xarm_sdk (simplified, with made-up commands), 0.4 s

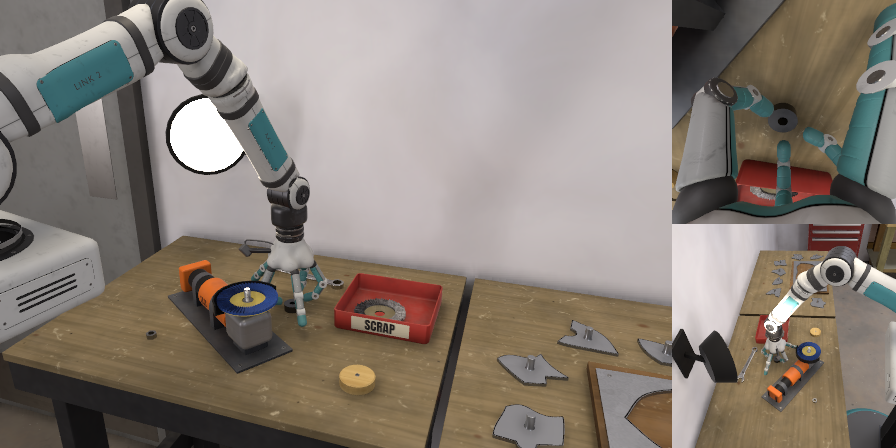R 637 -61 882, 0 0 -100, 89 -45 0, 48, tips 0 -32 133, 112 -36 129, 19 26 133, -19 26 133, -113 -37 129. Base. Camera -221 -683 1480, 80 47 -37, 51 -86 0
arm.set_servo_cartesian([636.5, -61.1, 882.0, -180.0, 0.2, 63.4])
arm.set_gripper_position(259)
arm.move_thumb(0.0, -32.2, 132.8)
arm.move_index(112.5, -36.4, 129.3)
arm.move_middle(18.9, 26.0, 132.9)
arm.move_ring(-18.8, 25.6, 132.8)
arm.move_little(-112.9, -37.0, 129.0)
base.move(0.0, 0.0, 0.0)

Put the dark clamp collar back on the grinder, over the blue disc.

arm.set_servo_cartesian([635.9, -61.4, 864.4, -180.0, 0.2, 63.3])
arm.set_gripper_position(257)
arm.move_thumb(0.0, -31.6, 132.7)
arm.move_index(112.4, -36.3, 129.4)
arm.move_middle(18.4, 25.8, 133.3)
arm.move_ring(-19.3, 26.0, 133.1)
arm.move_little(-113.4, -36.3, 129.5)
